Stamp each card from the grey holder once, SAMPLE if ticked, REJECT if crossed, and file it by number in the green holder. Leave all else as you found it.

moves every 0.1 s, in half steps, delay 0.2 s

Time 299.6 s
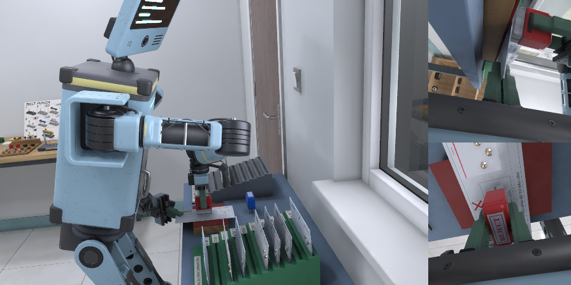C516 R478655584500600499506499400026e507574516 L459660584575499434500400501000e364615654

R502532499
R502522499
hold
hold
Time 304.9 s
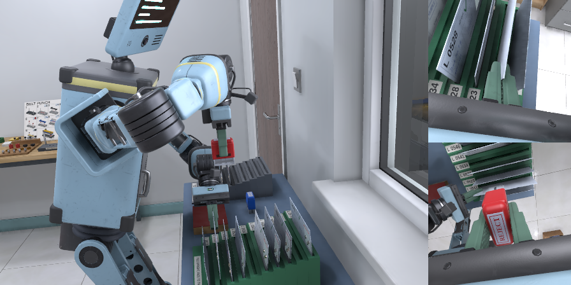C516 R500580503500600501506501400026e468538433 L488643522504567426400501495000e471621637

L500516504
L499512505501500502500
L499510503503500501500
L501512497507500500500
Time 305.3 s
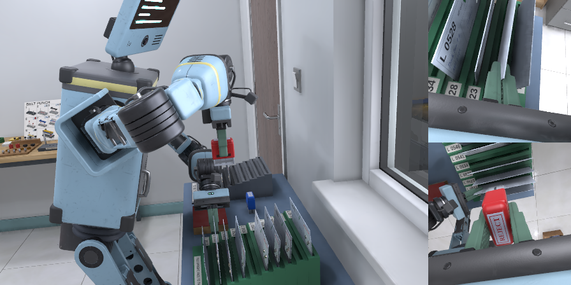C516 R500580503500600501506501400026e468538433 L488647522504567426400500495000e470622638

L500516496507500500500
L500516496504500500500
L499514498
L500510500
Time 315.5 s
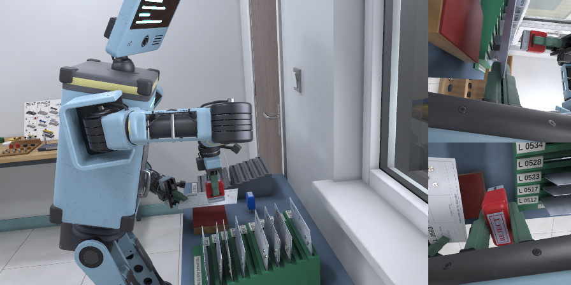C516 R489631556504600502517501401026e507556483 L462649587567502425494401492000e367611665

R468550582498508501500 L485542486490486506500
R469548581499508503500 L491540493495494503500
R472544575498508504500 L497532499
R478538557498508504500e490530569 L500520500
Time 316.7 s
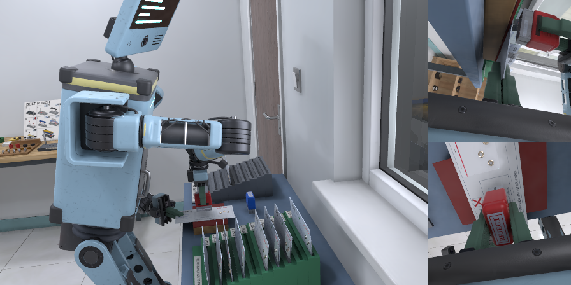C516 R478651583501600499507499400026e507573515 L459660584574499433499400500000e362614650

R501532502
R500532500
R500530500
R500522500
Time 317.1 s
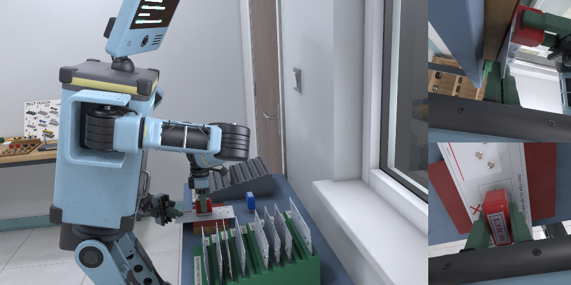C516 R478658584501600499506499400026e506578516 L459660584574499433499400500000e362614650

hold
hold
R500490500
R499468498
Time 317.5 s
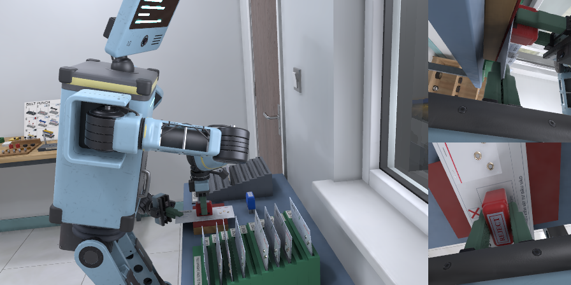C516 R478659584501600499506499400026e506578516 L458660584574499433499400500000e362614650

R501454495
R503450486502498499500 L500498500
R511444463503496498500 L500482500
R518440440503494498500e514448433 L503462498502502499500
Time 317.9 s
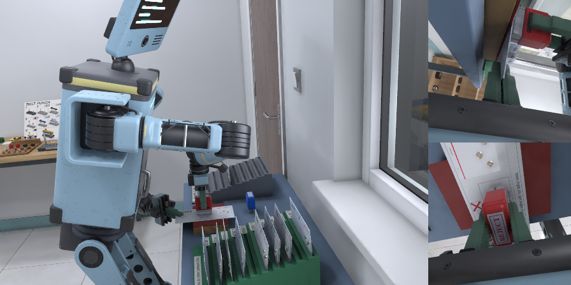C516 R478650582501600500507500400026e507573514 L458660584574499433500400500000e362614650

R522438428502494499500 L509450492502506492500
R527438424500494500500 L517448490505510485500
R528438423501496502500 L527448486508516479500
R527438424499498503500 L535450481511520475500
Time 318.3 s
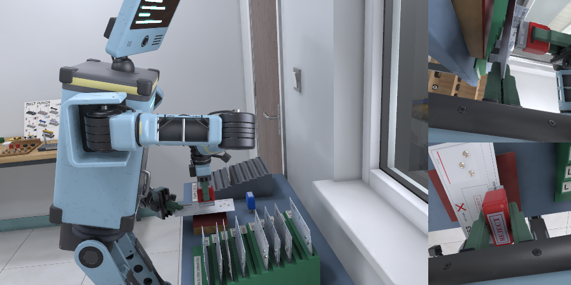C516 R483637568502600502511502401026e509562497 L460651582571497430494400498000e363613655

R525436425 L539454479511522472500
R524434427498498501500 L542460480513520471500
R523432426 L544462481513520471500
R521432427498500504500e460454417 L543464479514520473500
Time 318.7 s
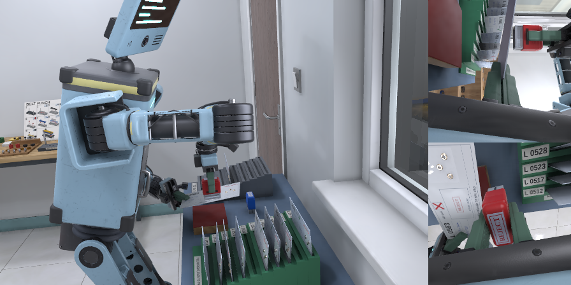C516 R489622551501600502512502401026e505552475 L469640578558491419473404491000e377619665

R521432429498502504500e454456423 L545464478514520473500
R519430430498504501500 L548466479514520473500
R514430429497504499500 L551468476514520473500
R513430427498504501500 L553468475514520473500
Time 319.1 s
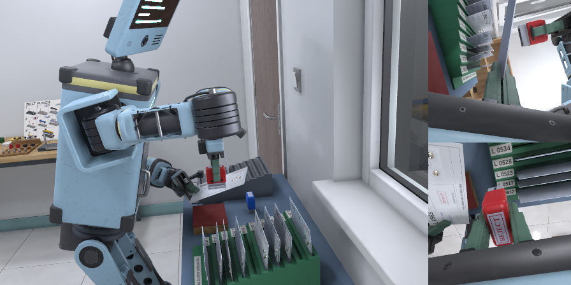C516 R494607535499600501511501401026e495543457 L478632573543489410452413487000e398624673

R513430427500504500500 L553468475515520475500
R513432425499506498500 L555468474517520474500
R512436423 L555470472517518474500
R515440424499504498500e436492452 L557470471518518475500
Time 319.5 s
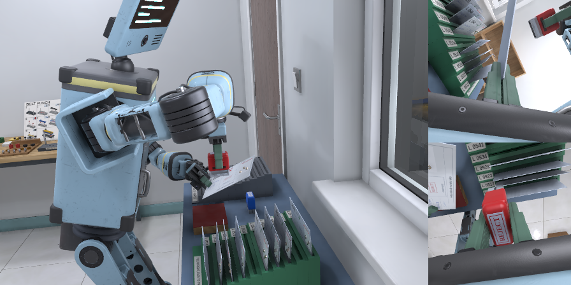C516 R496591518500600501508501400026e481539442 L490625567527493404433427487000e423624677

R513452432 L556470469520518474500
R510466447 L559472470520516474500
R508482470 L559472467520516474500
L560474464521516476500
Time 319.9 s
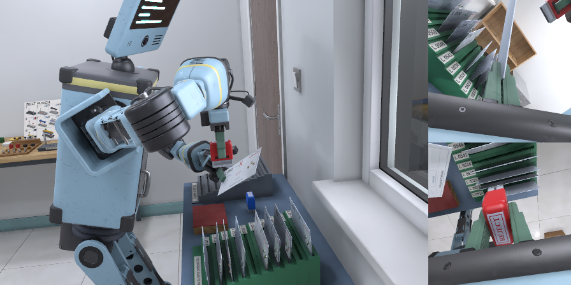C516 R499580504500600501506501400026e469539433 L502619560513504401419443487000e447619676

L560476464523516477500
L561478461523516477500
L559480458523514477500
L558482456524512478500
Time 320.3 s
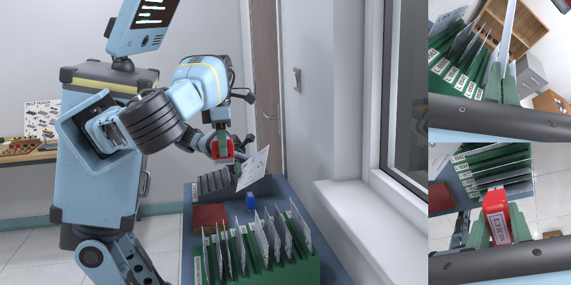C516 R500580503500600500506500400026e468539433 L516614552502519402408462490000e468611668

L557486455527512479500
L556492453529510478500
L552498450527508479500
L548506448528508481500
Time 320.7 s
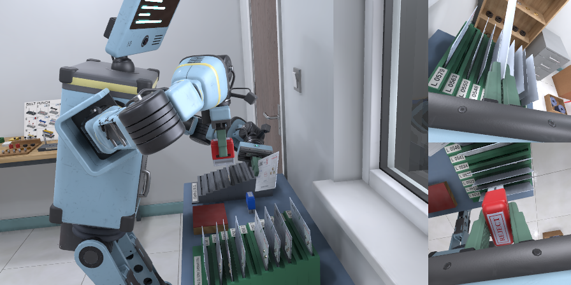C516 R500580503500600500506500400026e468539433 L528611542498539408402480493000e484600655

L544520446531506482500
L538534447532504483500
L526552454527502486500
L517566462520500490500
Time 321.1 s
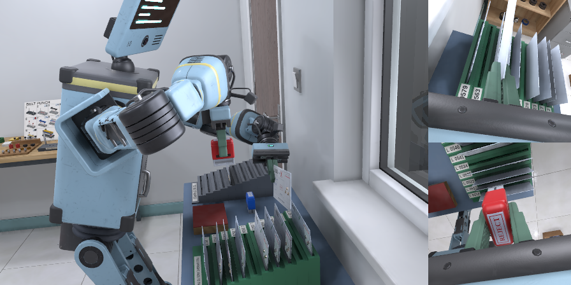C516 R500580503500600500506500400026e468539433 L538615530501559419400495495000e494590639

L508568479513498495500
L504556491
L501534497502500499500
hold
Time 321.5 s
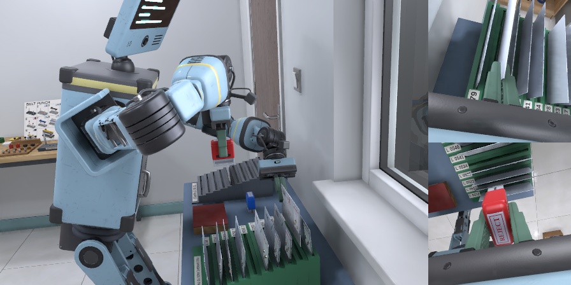C516 R500580502500600500506500400026e468539433 L541629525504567426400500495000e495591629

hold
hold
L500504500
L501510502
L499516503
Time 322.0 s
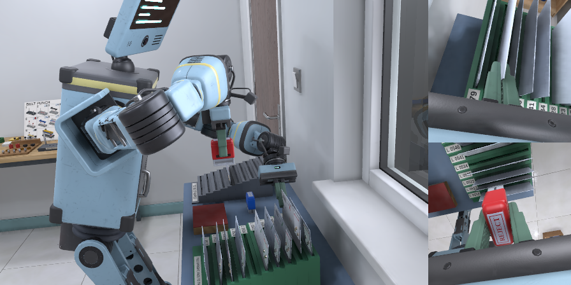C516 R499580503500600500506500400026e468539432 L541630524504567426400500495000e494592629

L499518503
L499516505
L499512505
L499512503503500501500
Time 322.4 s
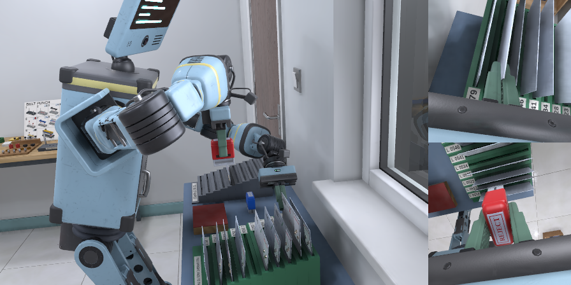C516 R500580503500600500506500400026e468539432 L541634525504567426400500495000e493593629

L501512497507500500500
L500514496507500500500
L500516496504500500500
L499516498
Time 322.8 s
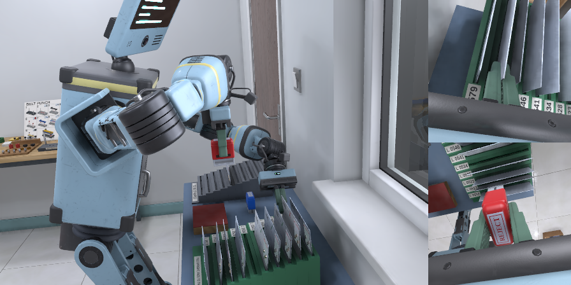C516 R500580503500600500506500400026e468539433 L541636525504569428400501495000e494593627

L499510498
L500506500
hold
hold
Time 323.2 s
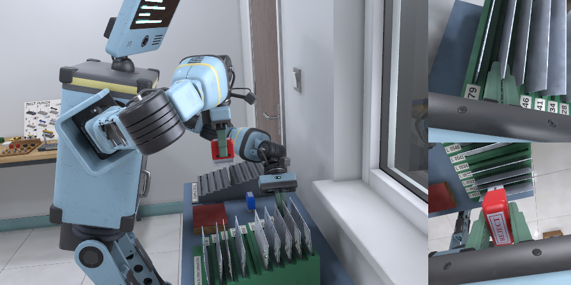C516 R500580503500600500506500400026e468539433 L541639525504570429400501495000e493594626

L500502500501500502512
hold
hold
hold
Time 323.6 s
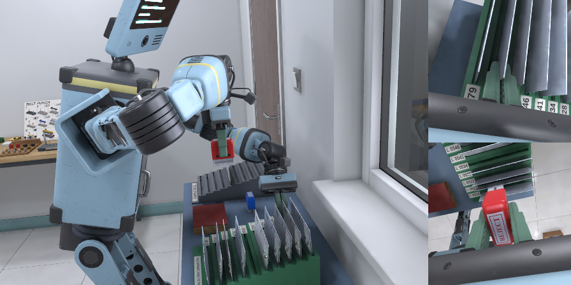C516 R500580503500600500506500400026e468539432 L541639525504571429400500495013e493594626

L500488507
L499468522
L500454535
L497448541499500498500
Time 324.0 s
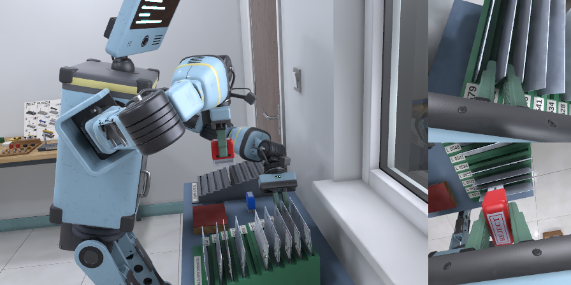C516 R500580502500600500506500400026e468539432 L541636527504571429400500495013e494593629

L496454551493500500500
L492468565485498502500
L488484582478496502506
L483490596474496499500
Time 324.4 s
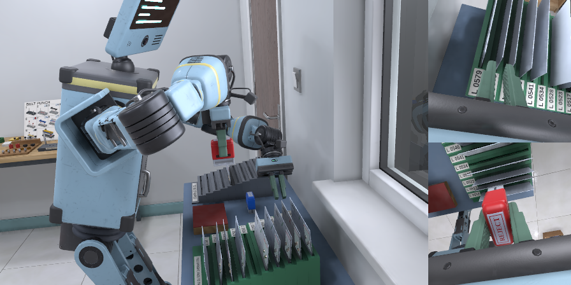C516 R500580502500600500506500400026e468539432 L539627538504567426400500494013e493591643

L478494604471496499500
L474496604472494496500
L470500602475494494500
L468502603478494494500
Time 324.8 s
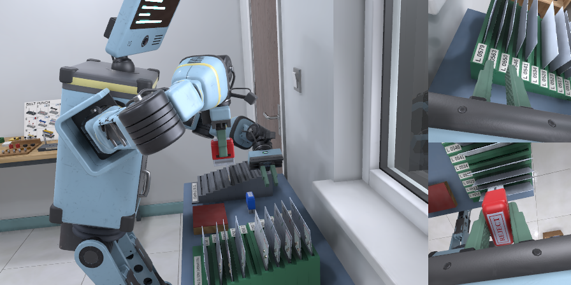C516 R500580503500600500506500400026e468539432 L535625560509550414401500490019e479600667

L465502602481494495500
L464500603485494495500
L464500603490494494500
L464502603491494493500
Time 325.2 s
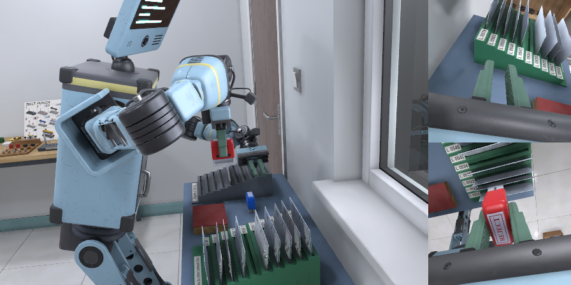C516 R500580503500600500506500400026e468539432 L528625583515537408401502485019e460603684

L463502601494494494500
L461500602500496496500
L462500604502498496500
L462500604505498497500
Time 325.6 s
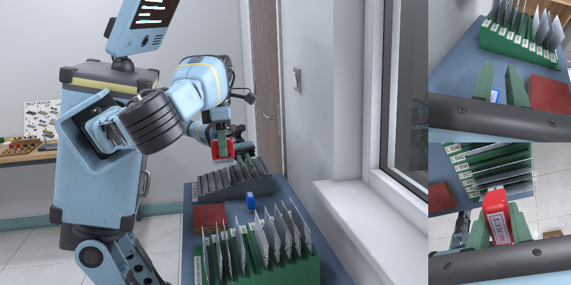C516 R499580503500600500506500400026e468539432 L519625606521532408402506480019e441599697

L464500603511500498500
L465500602513502499500
L469500607517502501500
L470502609521504504500
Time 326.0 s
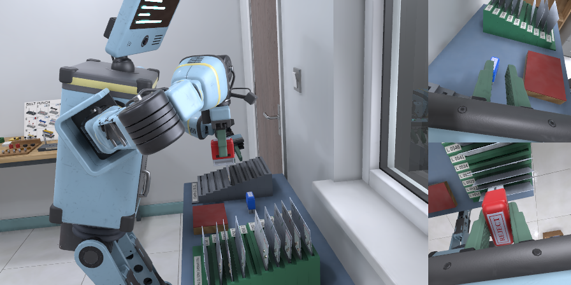C516 R499580503500600500506500400026e468539432 L511625630523538410403510479019e428586706

L471504611524506505500
L472506610526508505500
L478506611527510507500
L481510609528510509500
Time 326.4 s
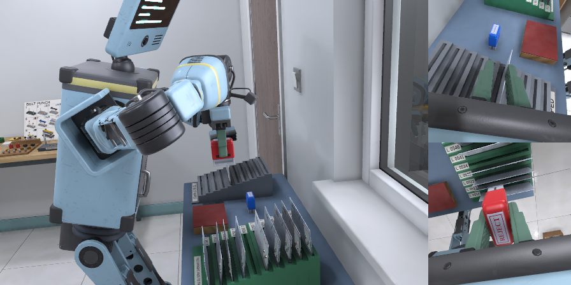C516 R499580503500600500506500400026e468539432 L505626654518554418402510485019e423570711

L486516594524510509500
L492522572517508509500
L497520541510504506500
L500510516
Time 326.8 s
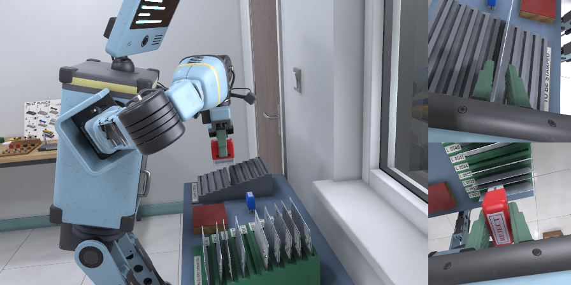C516 R499580503500600500506500400026e468539432 L502629675509568427400506493019e423568711

hold
hold
hold
L501522497
L502544496
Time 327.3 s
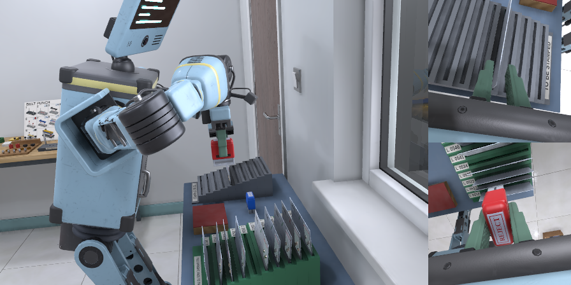C516 R499580502500600500506500400026e468539432 L502630677508570429400505494019e423569711

L502556499
L500560500e512532493
L500550500
L500536500
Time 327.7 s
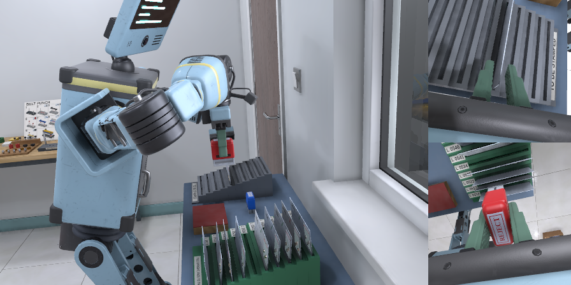C516 R500580503500600500506500400026e468539432 L502640676508570429400505494019e425576709

L500520500
hold
hold
L500498500500500500482
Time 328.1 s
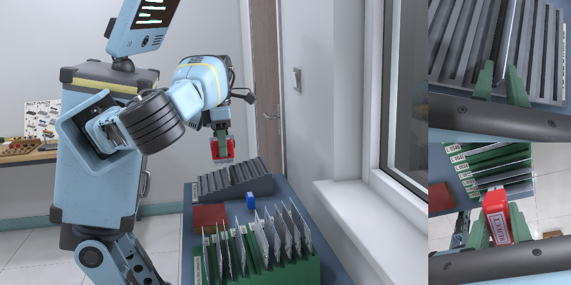C516 R499580503500600500506500400026e468539432 L502647676508570429400505494019e426579708

hold
hold
hold
hold
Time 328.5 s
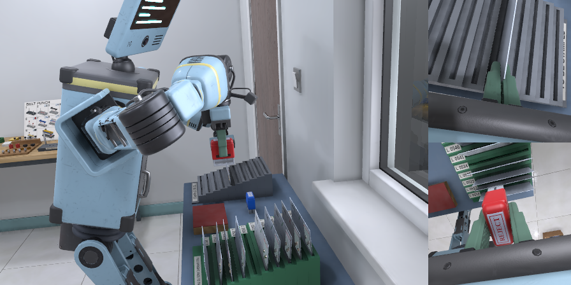C516 R500580503500600500506500400026e468539432 L502647676508570429400505494001e426579708

hold
L500494500
L498478501
L498462501
L497456499
L497458495
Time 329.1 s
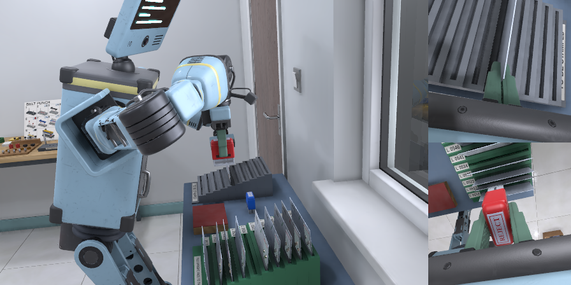C516 R500580503500600500506500400026e468539433 L502643676508570429400505494000e425576709

L496468477500496507500
L492482456498492513500
L489492430495488519500
L484496411492482526500
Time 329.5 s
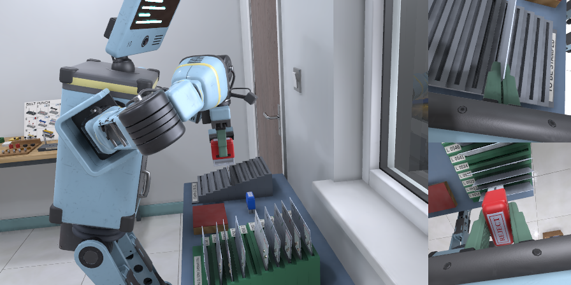C516 R499580503500600500506500400026e468539433 L501635673507570429400502492000e424571710

L482498404490480529500
L481502406489480528500
L482504411488480526500
L479504415486480527500
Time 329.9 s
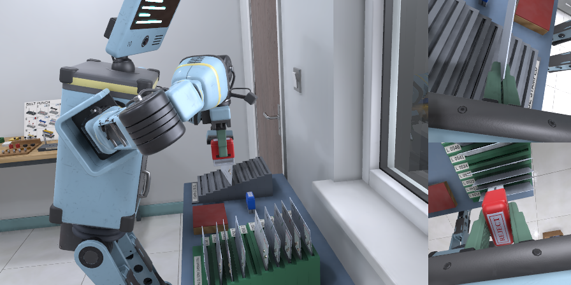C516 R499580503500600500506500400026e468539433 L497635654503567426404481479000e424573710

L480504419483478526500
L480504423484478524500
L478506427484478524500
L479506429481478523500
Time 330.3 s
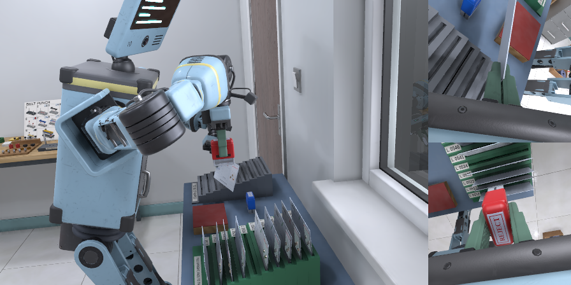C516 R500580503500600500506500400026e468539433 L493636635503559419414460468000e425578709

L479506433480478521500
L478506439480478521500
L478506443479476520500
R499500503 L477508446481476518500
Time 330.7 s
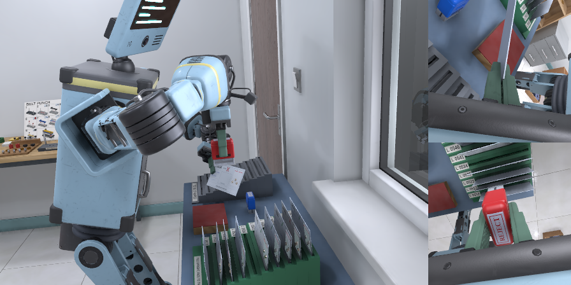C516 R500580503500600500506500400026e468539433 L488637620508548412429441462000e423583707

R497510518 L476508449479478520500
R492524537 L476508452478476518500
R492544556500496500500 L475508454479476515500
R493556567500494500500e553494543 L475508459479476515500
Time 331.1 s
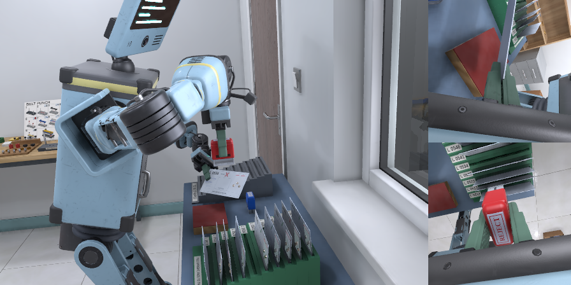C516 R499581505500600500506500400026e471539435 L483639608517535408446425461000e420589705

R494566571500494500500 L475508462479476515500
R494570571500494500500 L474510464478474513500
R493574570502492499500 L472510465478474513500
R492574568502492496500 L472510468478476513500
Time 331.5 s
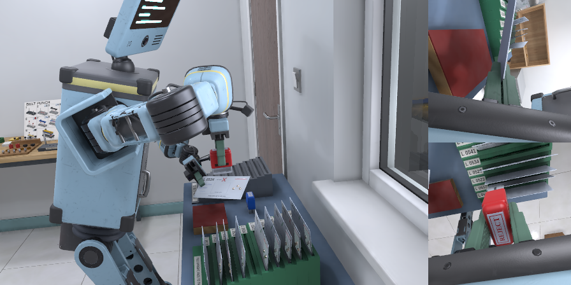C516 R497595520500600499510499400026e485540445 L477640599531523408463414466000e410598701

R489574567502494496500 L471512471478476513500
R487572568502494496500e551530570 L470516474478474513500
R484570568e549530574 L470516476479474512500
R481568570503498498500e543536577 L468516477479474512500
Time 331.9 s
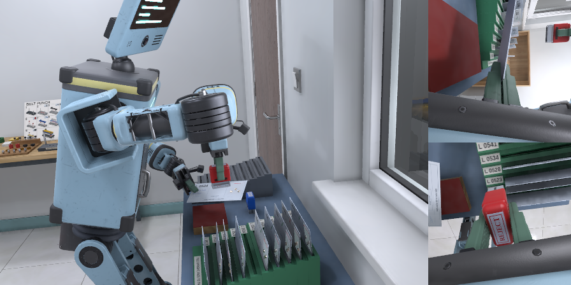C516 R495611535502600500515500401026e497546460 L471643592547511413479405476000e392608689

R476568573503498498500 L465522477478474513500
R474562574502500496500 L466524478479474512500
R471562576501502497500 L467530480481474511500
R469558577502504499500 L469534483483476510500
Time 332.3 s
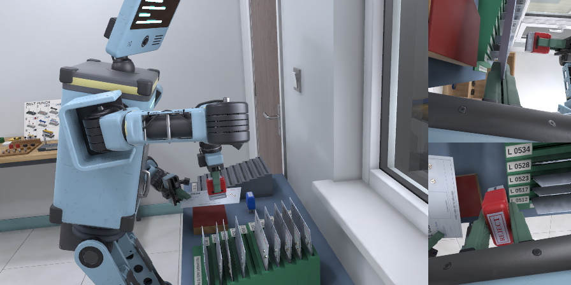C516 R491627551504600502517501402026e506555479 L464647587563503423492401489000e372612670

R467554578501506502500 L477538488486484508500
R468550580499508503500 L489540493493492504500
R470546578498510504500 L496536498
R473542572496510505500 L500530500e511512496
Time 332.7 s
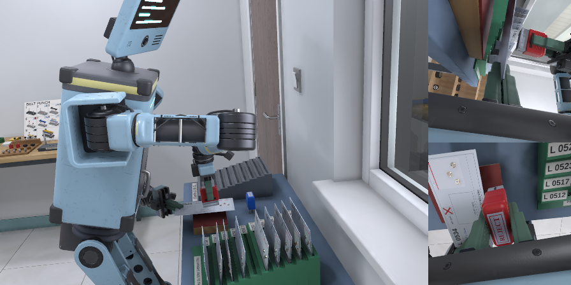C516 R483639568504600502513501401026e509566500 L459655584574499433499400500000e363613654

R481536551498508504500 L500516500
R491528531499504503500 L500504500
R497516514
hold
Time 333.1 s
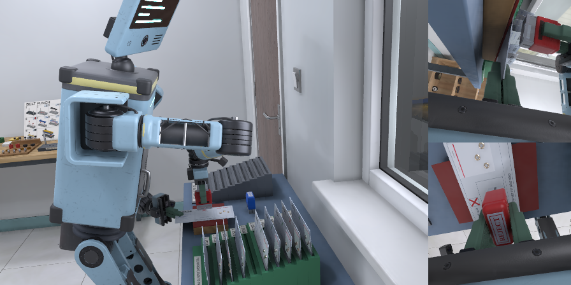C516 R478648582502600499507499400026e507574514 L459660584575499433499400501000e364615654

hold
R498516501500502500500
R499532503
R499536503500502500500
